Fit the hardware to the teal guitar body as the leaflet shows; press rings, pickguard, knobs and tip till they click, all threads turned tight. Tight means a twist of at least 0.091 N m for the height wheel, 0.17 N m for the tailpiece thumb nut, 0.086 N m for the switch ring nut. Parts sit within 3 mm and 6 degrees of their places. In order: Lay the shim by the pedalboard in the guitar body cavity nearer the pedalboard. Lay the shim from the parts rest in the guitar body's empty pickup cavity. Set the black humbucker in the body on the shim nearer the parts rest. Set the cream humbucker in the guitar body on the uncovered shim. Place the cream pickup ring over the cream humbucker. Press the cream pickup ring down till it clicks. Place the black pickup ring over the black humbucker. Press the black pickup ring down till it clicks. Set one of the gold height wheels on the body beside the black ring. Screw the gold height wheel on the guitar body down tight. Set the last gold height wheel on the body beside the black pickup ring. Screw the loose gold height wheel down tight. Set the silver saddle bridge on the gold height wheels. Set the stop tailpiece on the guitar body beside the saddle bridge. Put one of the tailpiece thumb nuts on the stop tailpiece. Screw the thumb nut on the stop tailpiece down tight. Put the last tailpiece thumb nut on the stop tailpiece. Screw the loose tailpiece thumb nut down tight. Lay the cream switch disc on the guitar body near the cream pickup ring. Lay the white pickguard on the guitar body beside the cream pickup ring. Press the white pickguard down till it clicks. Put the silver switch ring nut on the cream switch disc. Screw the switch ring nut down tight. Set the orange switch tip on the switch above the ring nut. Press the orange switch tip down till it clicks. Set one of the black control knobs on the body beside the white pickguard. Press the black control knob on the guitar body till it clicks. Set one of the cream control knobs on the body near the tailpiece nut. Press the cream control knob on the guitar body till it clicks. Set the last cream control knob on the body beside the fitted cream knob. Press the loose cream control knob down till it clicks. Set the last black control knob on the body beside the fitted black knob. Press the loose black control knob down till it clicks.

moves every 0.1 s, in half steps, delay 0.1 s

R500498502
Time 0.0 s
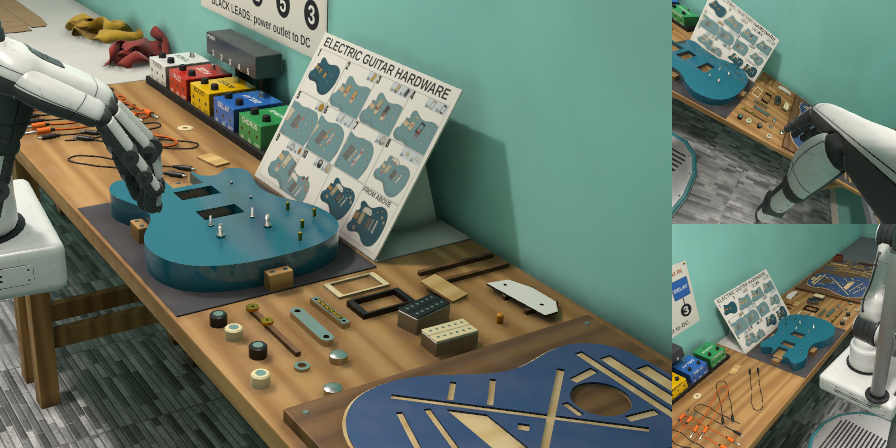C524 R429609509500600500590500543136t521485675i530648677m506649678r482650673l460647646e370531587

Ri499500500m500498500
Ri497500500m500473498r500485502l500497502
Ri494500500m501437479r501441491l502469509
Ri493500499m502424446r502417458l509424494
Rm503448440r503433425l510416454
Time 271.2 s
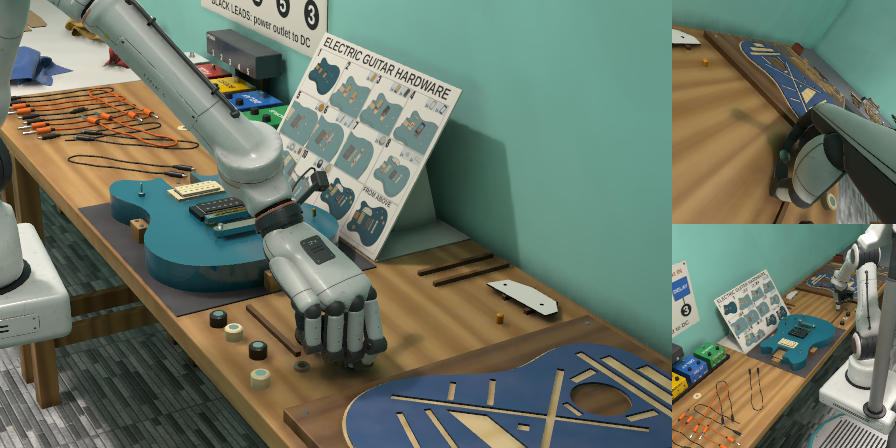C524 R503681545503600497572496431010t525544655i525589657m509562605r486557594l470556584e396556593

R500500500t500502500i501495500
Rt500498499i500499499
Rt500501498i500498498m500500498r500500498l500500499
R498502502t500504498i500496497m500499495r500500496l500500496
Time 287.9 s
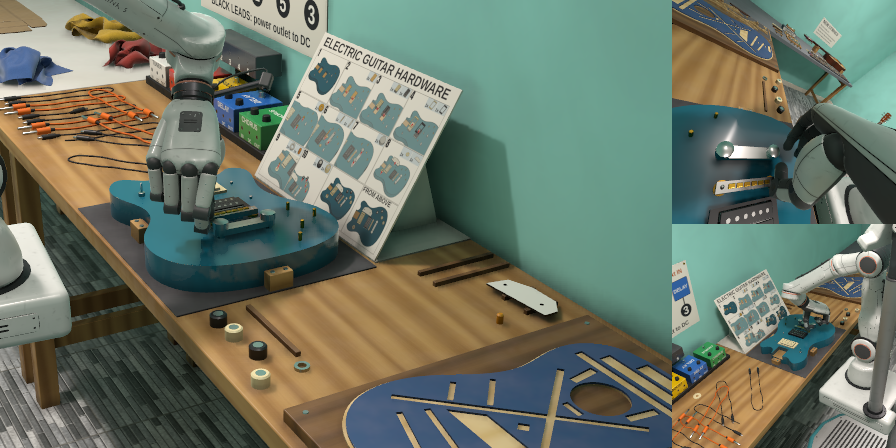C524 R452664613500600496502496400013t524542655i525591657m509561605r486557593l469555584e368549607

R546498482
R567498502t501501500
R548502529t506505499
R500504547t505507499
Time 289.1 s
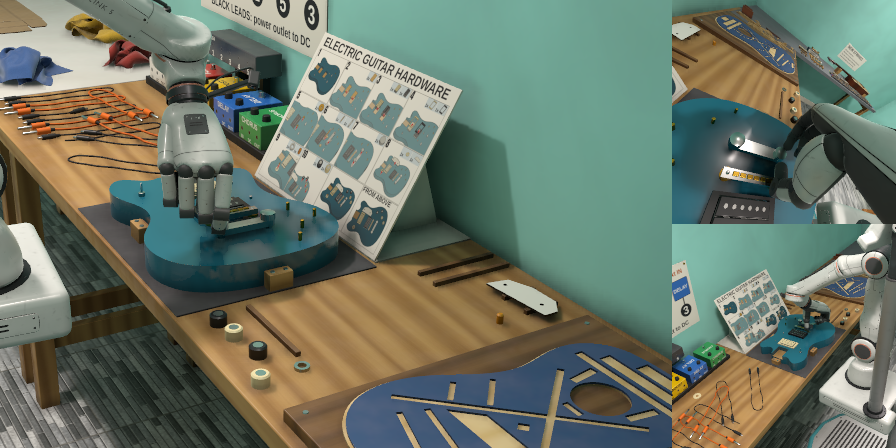C524 R456665614501600496539496408013t525542655i525591657m509561605r486557593l469555584e361549603

R510498500500466498500
hold
hold
Rt500502500i500497500
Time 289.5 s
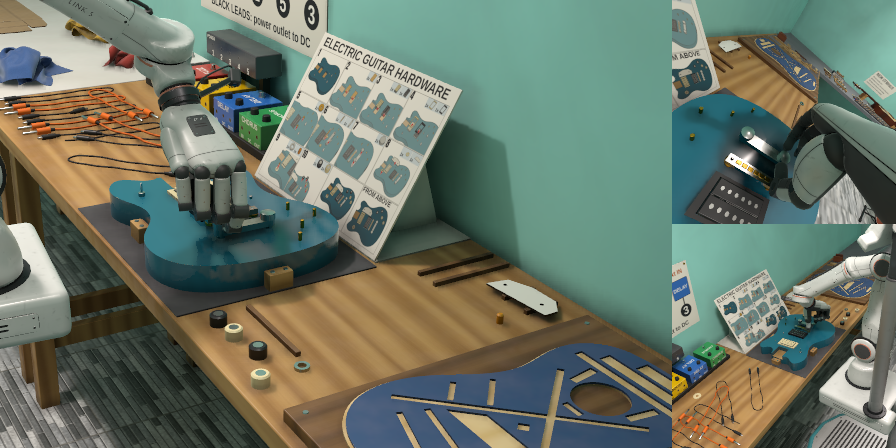C524 R457665614502600496552496415013t525542655i525591657m509561605r486557593l469555584e356550601

Rt500504500i501495500
Rt500504500i501495500
Rt500503500i501495500
Rt500502499i500496498
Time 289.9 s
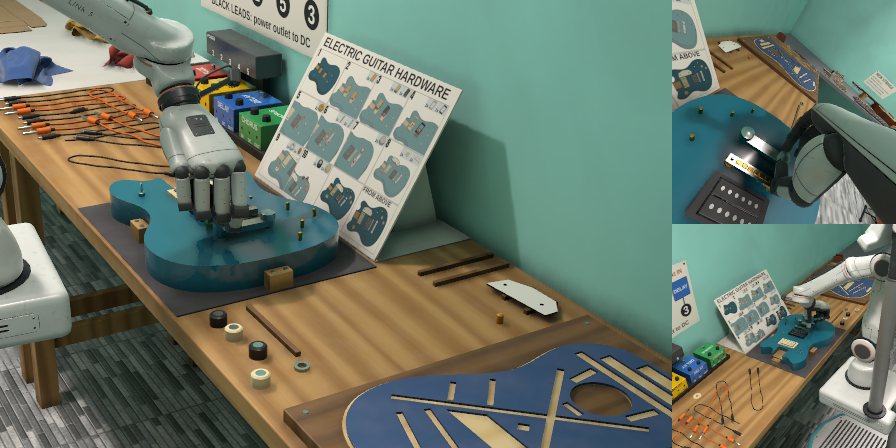C524 R457665614502600496552496415007t525546655i525587657m509561605r486557593l469555584e356550601

Rt501511494i502487493m500500497r500500497l501501497
Rt502520490i504479488m500500495r500500496l501501496
Rt503523489i505477487r500500496
Rt503524488i504476487m500500495r500500496l501501496
Rm500500496r500500496
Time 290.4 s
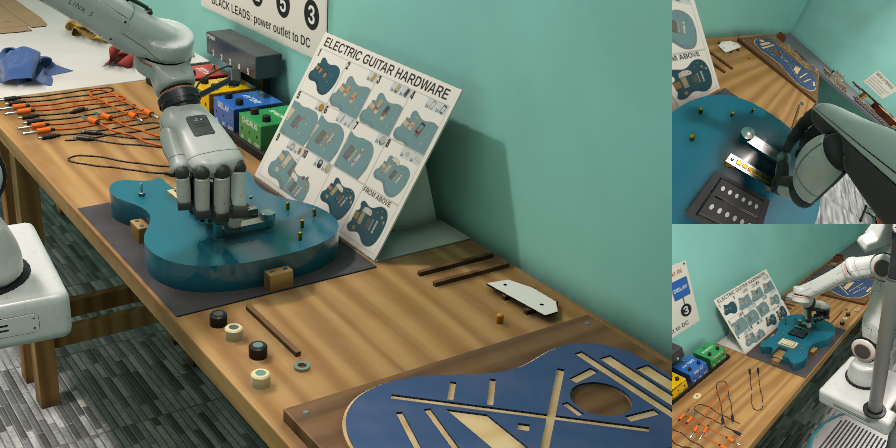C524 R458665614502600496552496415005t524547654i525586656m509562599r486557588l470557580e356550601

R500500500m500500496r500501496l501501497
Rm500500496r500501496l500501497
Rm500500496r499501496l500501497
R500500500m500500496r499501496l500501497
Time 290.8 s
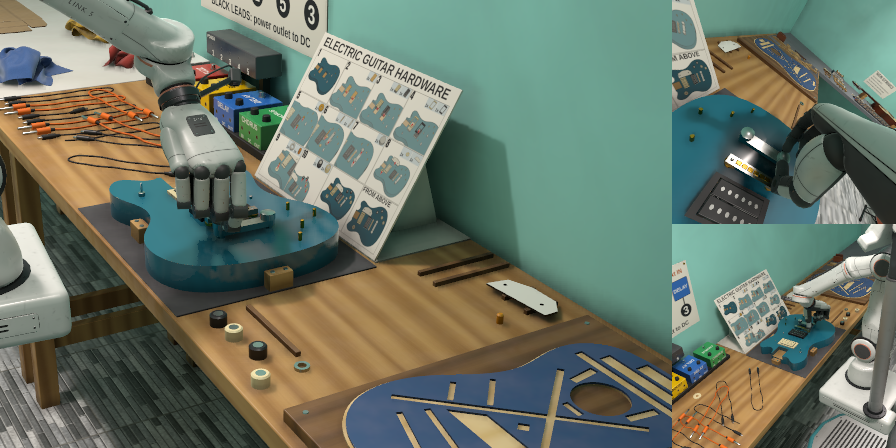C524 R458665614502600496552496415005t524547654i525585656m509562593r486558583l470558575e356550601

R500500500500506500500m500501497l500501497
R500500500500512500500m500501497r500502498l500501498
R500500500500522500500
R500500500500532500500m500502499r500502499
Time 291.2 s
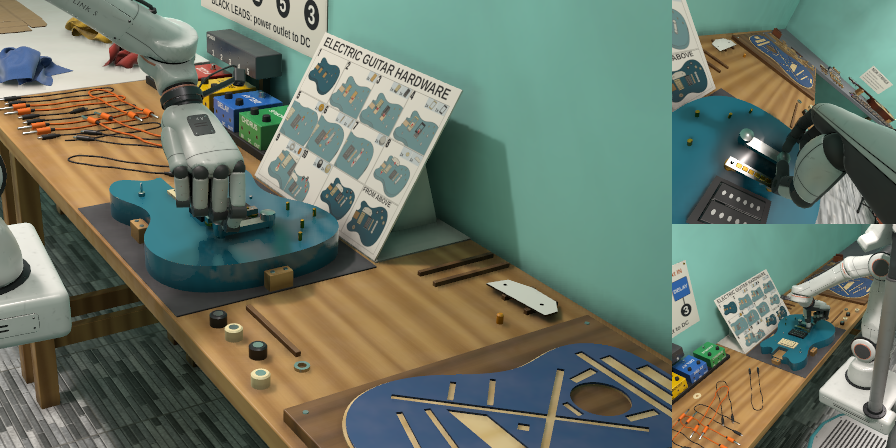C524 R458665614502600496544496410005t523547654i525585656m509563589r486560580l469560573e359549603

R500500500500536500500
R500500500500538500500
R500500500500538500500
R500502500500538500500
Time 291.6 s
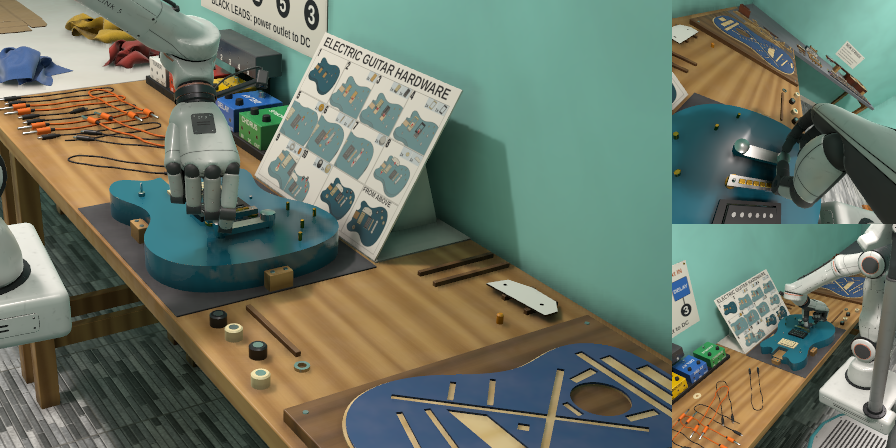C524 R458665614501600496517496402006t523547654i526585656m509564589r486561580l469560572e368549607

R500502500500538500500
R500502500500538502500
R500502500500538502500
R500502500500538500500
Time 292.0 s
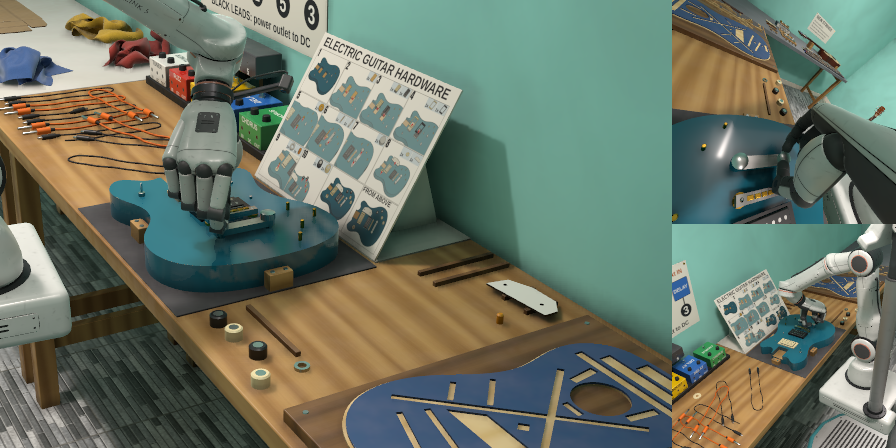C524 R458665614499600496488496401006t523547654i526585656m509564589r486561580l469560572e377550611

R500502500500534500500
R500502500500528500500
R500502500500516500500t506524487
hold
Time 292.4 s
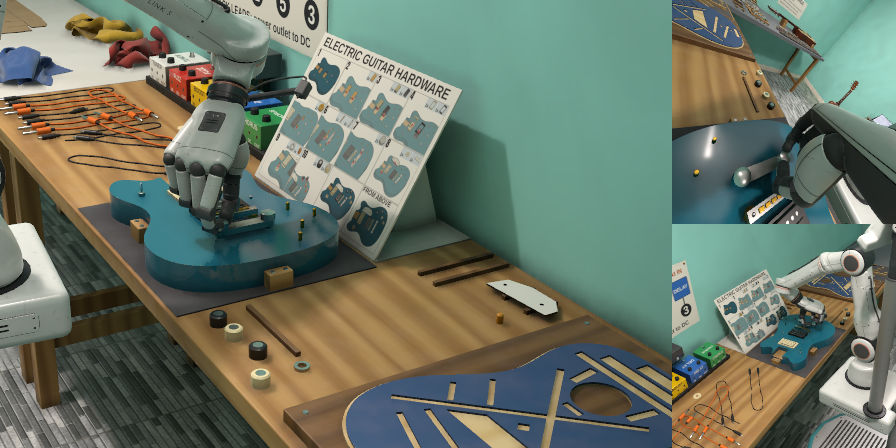C524 R458665615499600496468496405006t522547654i526585656m509564589r486561580l469560572e382552613

hold
R500500500
hold
hold
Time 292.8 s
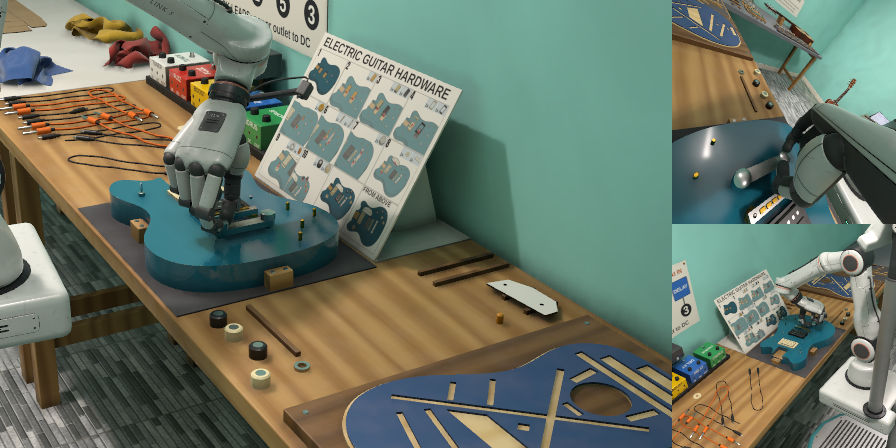C524 R458665615499600496468496405006t523547654i526585656m509564589r486561580l469560572e383552613

hold
R500500500500500500500
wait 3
Rt505518492i503483492
Rt501505498i501495498
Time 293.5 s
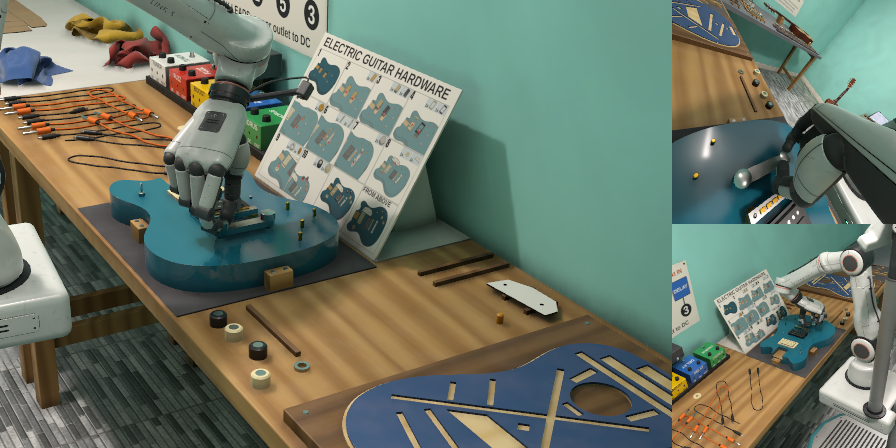C524 R458665615499600496467496406006t523547654i526585656m509564589r486561580l469560572e383552613

Rt500499500i500501500
Rt500498500
Rt500498500i500501500
Rt500497500i500502500
Rt500496500i500503500
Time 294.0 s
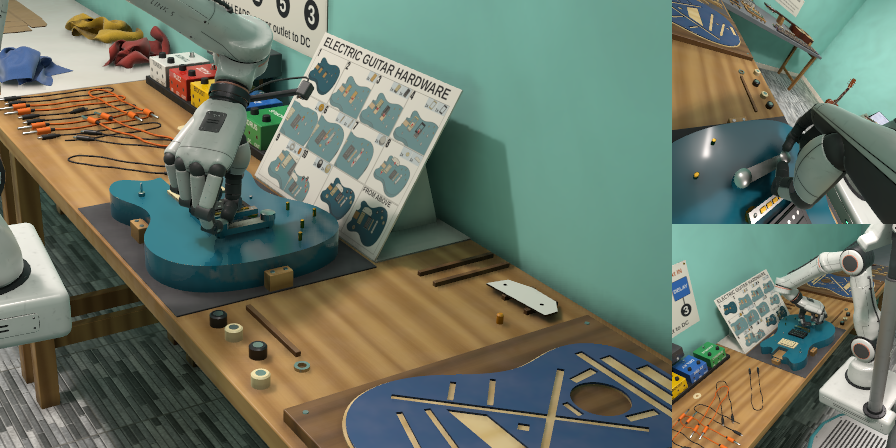C524 R458665615499600496468496405010t523544654i525588657m509564589r486561580l469560572e383552613

Rt500498500i499503499r501500500l499500500
Rm500499502r501499501l500499501
R498498498m500499507r500499502l501497504
Rt501500500m500497510r499497509l502496506
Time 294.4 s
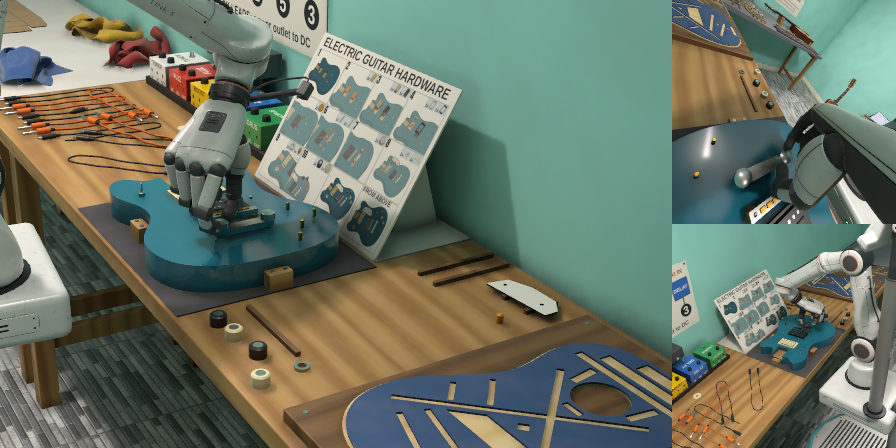C524 R458665615499600496468496405013t523542654i525591656m509563592r487560581l469558574e383552613

Rm500498511r499499507l501498507
Rm500500508r499499504
Rm500500503r500500503l500500502
Rm500500503r500500503l500500502
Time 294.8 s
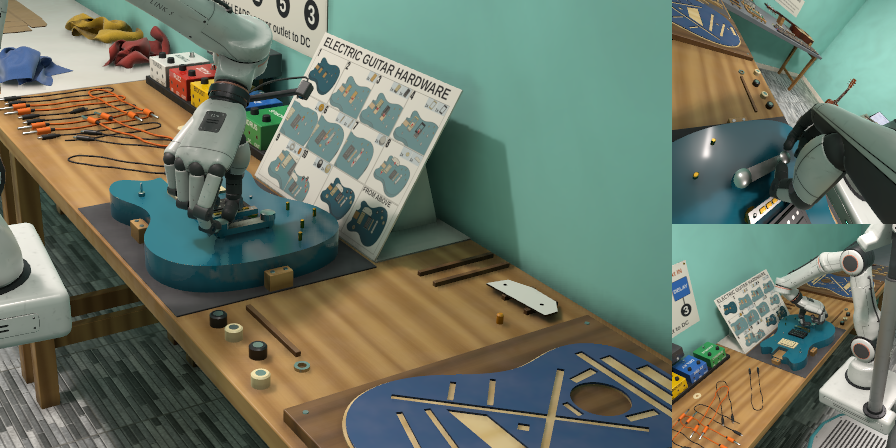C524 R458665615499600496468496405013t524542654i524592656m509562603r486558589l469556581e382552613

R500500500500498500500m500500502r500500503l501500502
R500500500500490500500r500500503l501500503
R498502500500480500500
R498500498500466500500r500499502
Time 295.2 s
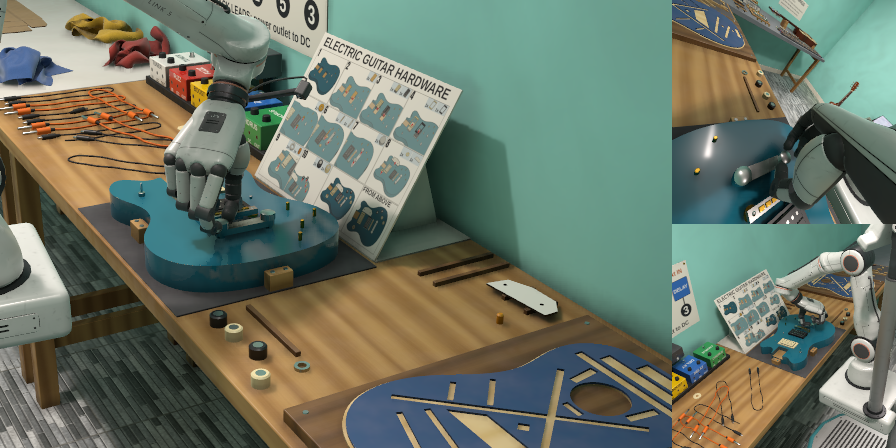C524 R458665615499600496475495403013t524542654i525592656m509561605r486558593l470556584e381551613

R498500498500456500500
R498498500500462500500
R498498500500468500500
R500498500500450498500
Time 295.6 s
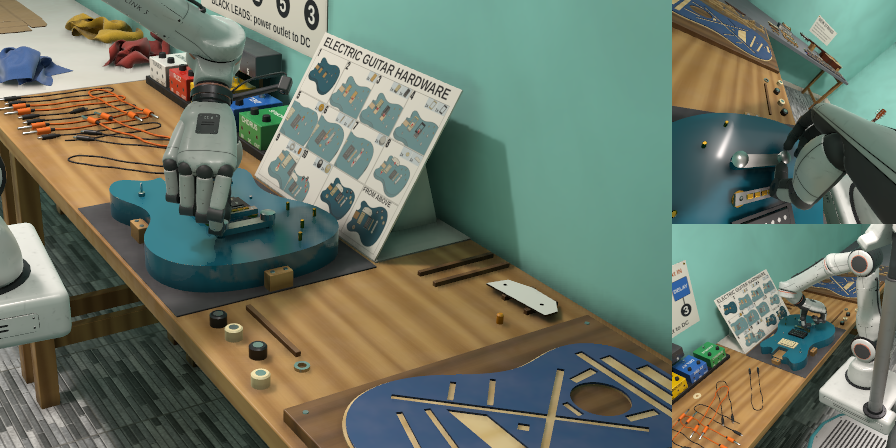C524 R458665614500600495504495400013t524542654i525592656m509561605r486557594l470556584e373550610

R500500498500432498500
R498498498500432498500
R498496500500446500500
R498496500500468498500
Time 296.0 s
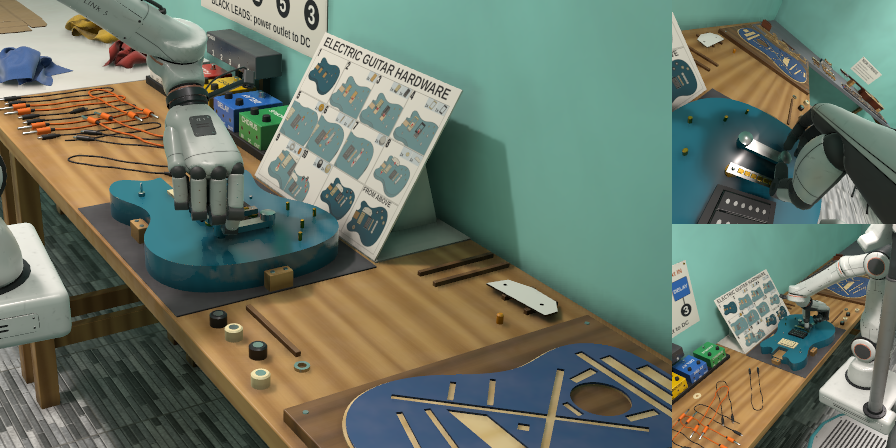C524 R458665615501600496548496413013t524542654i525592656m509561605r486557594l470556584e358549602

R498498498500490498500
hold
hold
hold
Rt500504500i500496500
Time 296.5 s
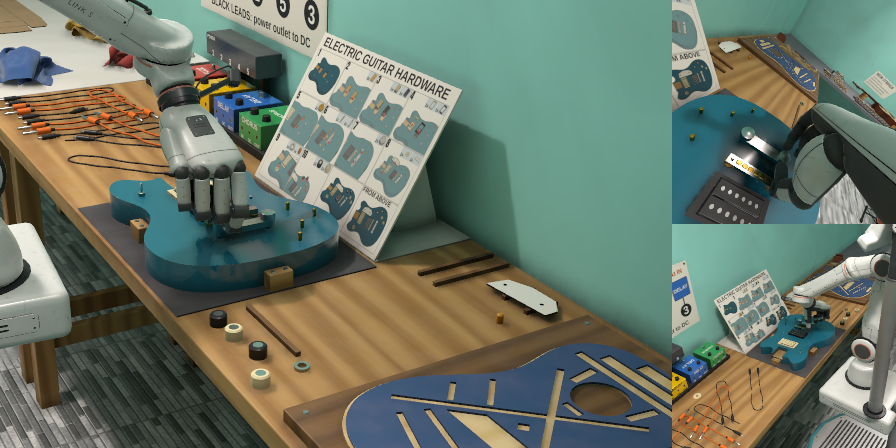C524 R458665614502600496552495415013t524542654i525592656m509561605r486557594l470556584e356550601

hold
Rt500504500i500496500
Rt500498500i500495500
Ri500499500
Rt501507497i501492496m500500498r500500498l500500499
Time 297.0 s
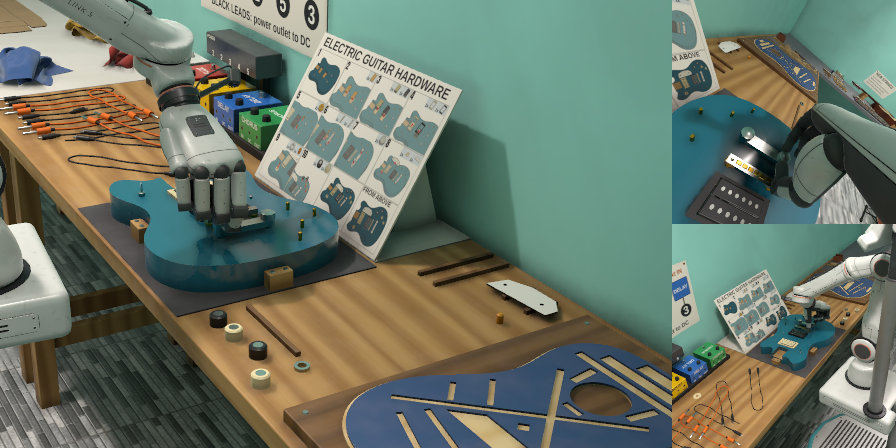C524 R458665614502600496552495415009t524544654i525587657m509561605r486557594l470556584e356550601

R500500500t502517493i503485492m500500495r500500496l501500496
Rt503522490i504479489r500500496
Rt503521490i504480489m500500495r500500496l501501496
Rt503521491i504480490m500500496r500500496l501501496
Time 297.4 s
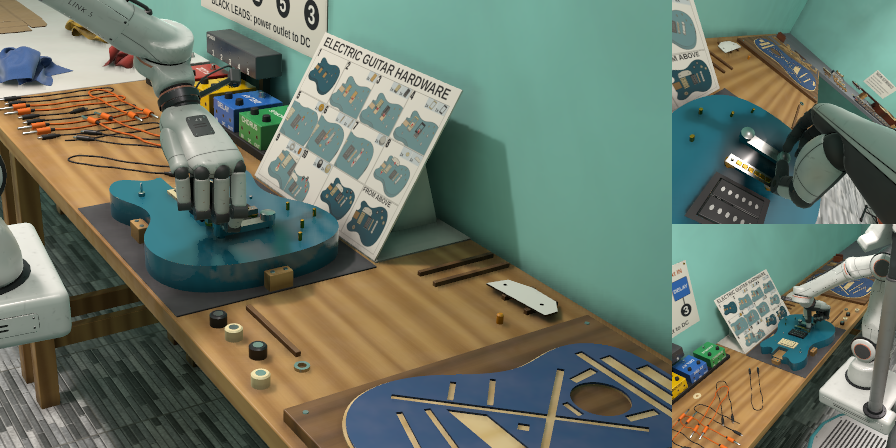C524 R458665614502600496552496415005t524547654i525586656m509561599r486557589l470556580e356550601

Rt502517493i503484492m500500496r500501496
Rt501512495i502488495m500500496r500501496l500501497
Rm500500496r500501496l500501497
R500500500500504500500t502510495i502490495m500500496r499501496l500501497
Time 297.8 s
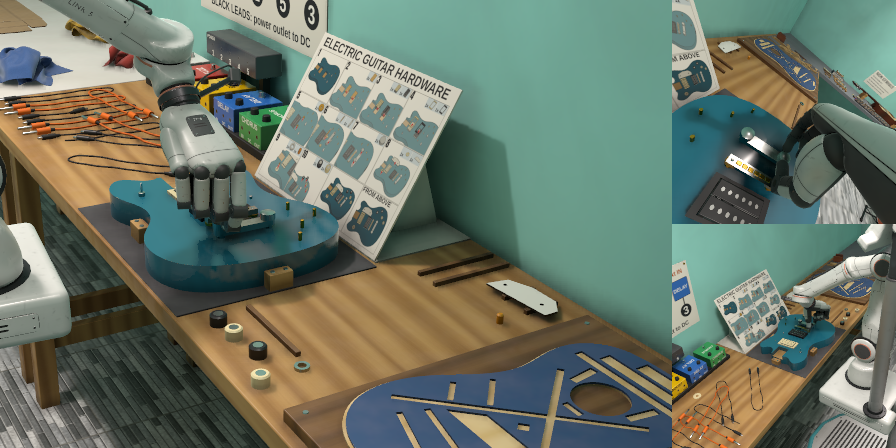C524 R458665614502600496552496415005t524547654i525586656m509562594r486558584l470558576e356550601

R500500500500508500500t502513494i503487494m500501496r499501496l500501497
R500500500500518500500t502512495i502488495m500501497r499501497
R500500500500528500500m500502498r500502498l500501498
R502502500500534500500t502514493i502486493r500502499
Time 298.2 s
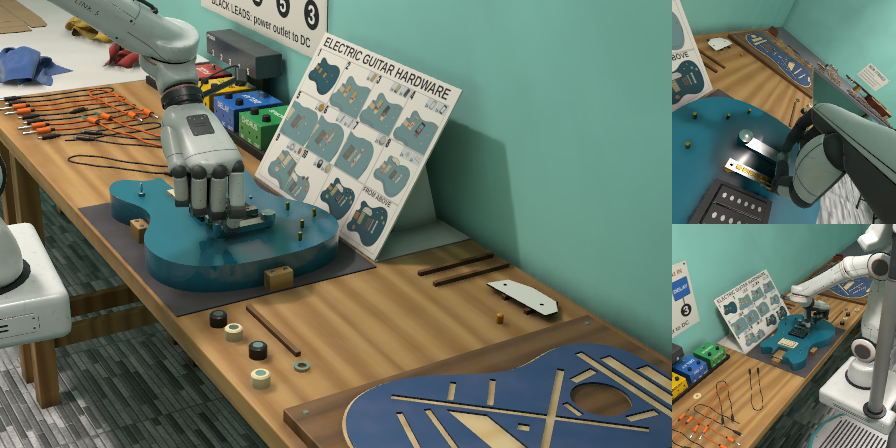C524 R458665614502600496540496409006t524547654i525586656m509563590r486559580l469559572e360549603

R500502500500538502500t502517492i503484492m500501499r500502499
R500502500500538502500t503519491i504482490
R500502500500538500500t503522489i504479488
R500502500500540500500t504524488i504477487
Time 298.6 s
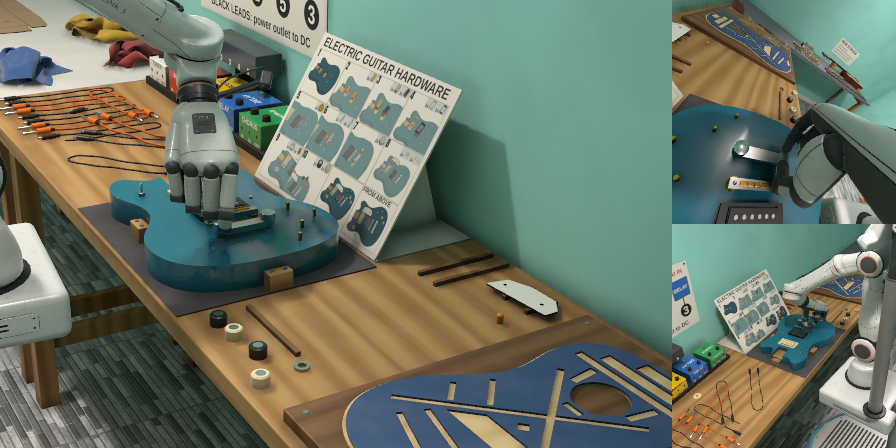C524 R458665614501600496513496401006t523547654i525586656m509564589r486561579l469559572e369549608

R500502500500538502500
R500502500500538502500
R500502500500538500500
R500502500500536500500
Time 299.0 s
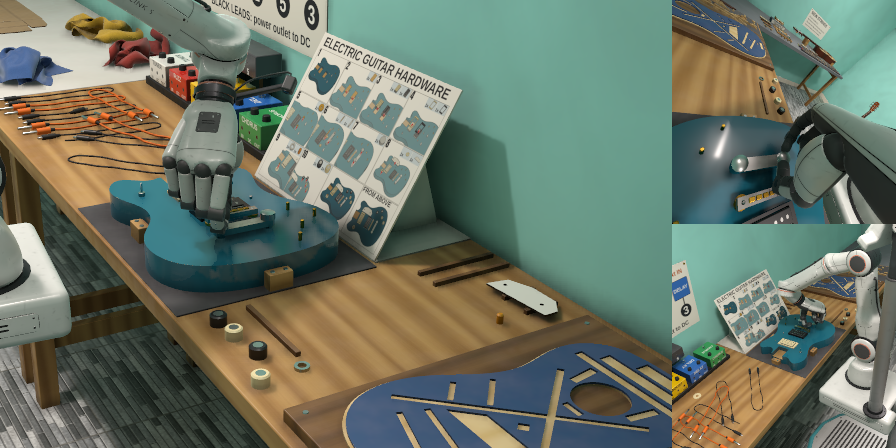C524 R458665615499600495484495401006t522548654i528585656m509564589r486561579l469559572e378551612

R500502500500532500500
R500502500500522500500
Rt507524488
hold
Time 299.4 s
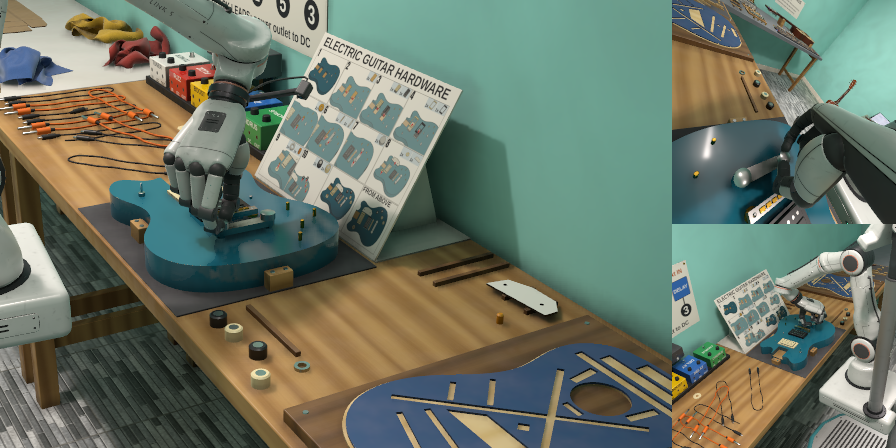C524 R458665615499600495468495405005t522548654i528585656m509564589r486561579l469559572e383552613

hold
R500500500500500500500
hold
hold
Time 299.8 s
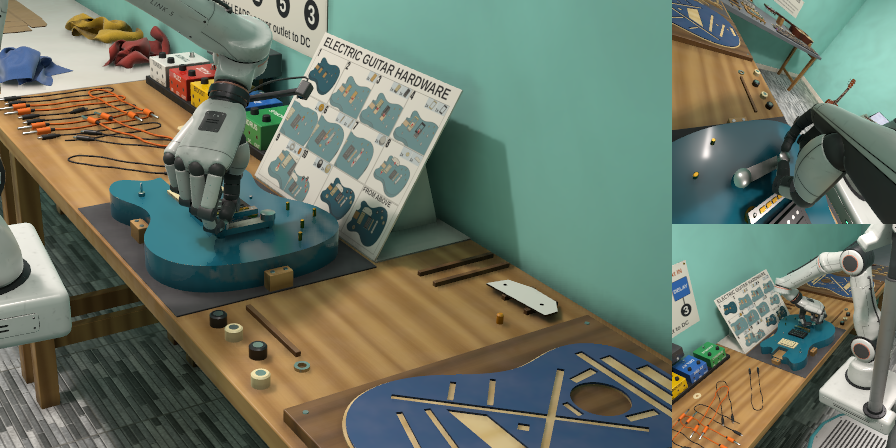C524 R458665615499600495468495405005t522548654i528585656m509564589r486561579l469559572e383552614

hold
hold
Rt508524487
hold
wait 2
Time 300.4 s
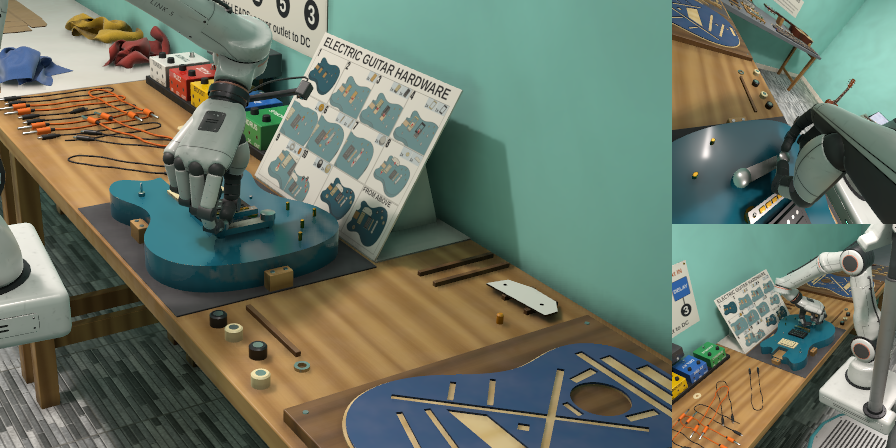C524 R457665615499600495468495405006t524547654i528586656m509564589r486561579l469559572e383552614

hold
Rt503513494i500488494
Rt499500500i500499500
Rt500499500i501501500r501500500l499500500
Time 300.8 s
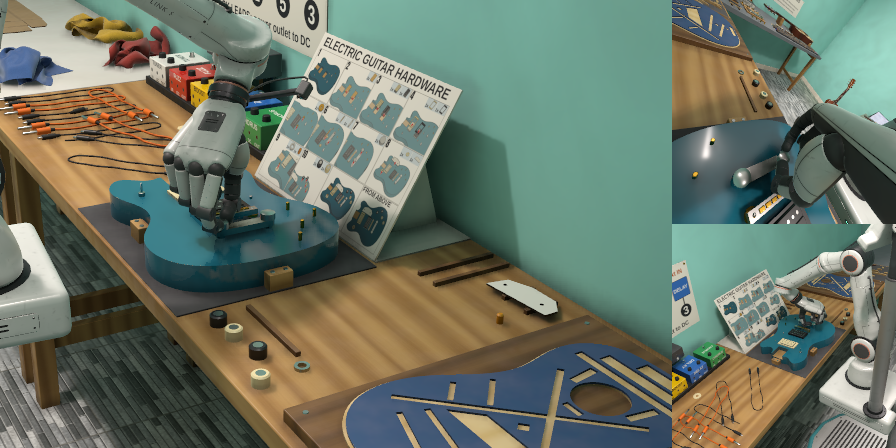C524 R457665615499600495468495405006t524547654i527586656m509564589r486561579l469559572e383552614

R500500500t500498500i501502500
Rt500498500i500502500
Rt500497500i500502500r499500500l501500500
Rt500497500i500503500
Ri500502500
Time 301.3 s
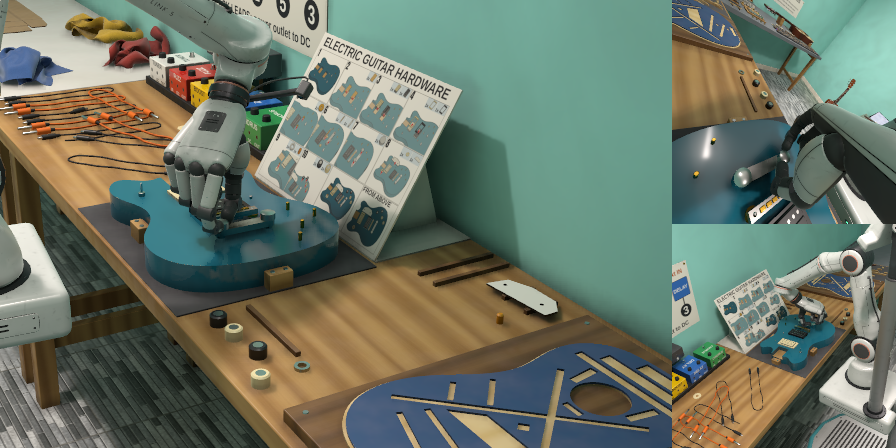C524 R458665615499600495468495405011t524544654i528589657m509564589r486560579l468559572e383552614

Ri499501500m500499505r500498503l501498503
Ri498500500m500499508r500497509l502496505
Ri498500500m500499508r500499507l501498505
Ri498500500m500500509r500499504l500499504
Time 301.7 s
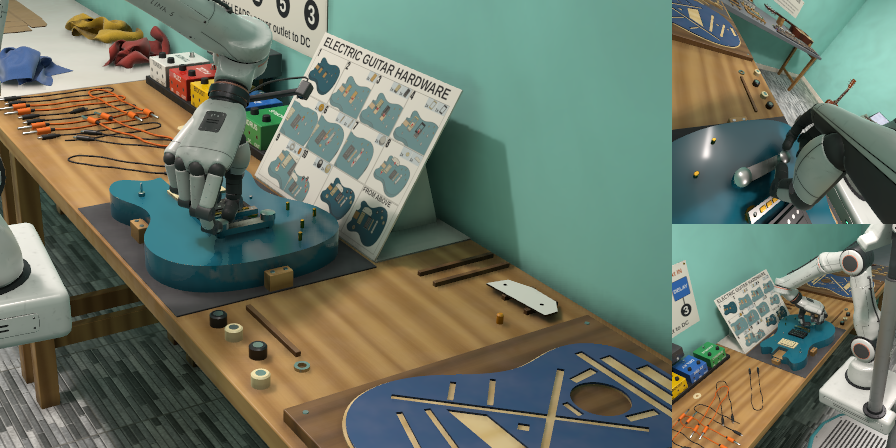C524 R458665615499600495468495405013t524542654i526591657m509563596r486558586l470556576e383552614

Rm500499508r500500503l500500507
Rm500499506
Rm500500503r500500503l501500505
R498500498500496500500r500500503
